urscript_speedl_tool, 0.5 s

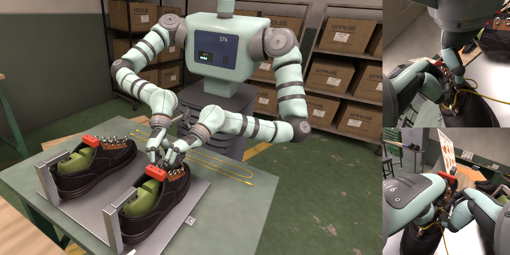R -51 407 466, 35 87 -35, -56 -10 -82, 0, tips 15 30 90, 16 45 92, 6 38 53. L -37 401 455, -38 86 -34, 47 50 73, 0, tips 15 -32 91, 16 -43 92, 5 -37 56. Base. Camera 491, 3 50 86, 100 -6 0

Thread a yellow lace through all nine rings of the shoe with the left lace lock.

speedl(in_tool([0.006, 0.000, -0.031, -0.06, 0.05, -0.03]), a=5) # right
rq_move(234) # right
set_thumb([0.000, -0.009, 0.000]) # right
set_index([-0.002, 0.015, -0.001]) # right
set_middle([0.000, -0.003, 0.014]) # right
speedl(in_tool([-0.021, -0.003, -0.015, -0.02, -0.17, 0.03]), a=5) # left
rq_move(255) # left
set_thumb([0.000, -0.002, -0.001]) # left
set_index([0.000, -0.002, 0.001]) # left
set_middle([0.000, -0.001, -0.005]) # left
set_base([0.000, 0.000, 0.000])
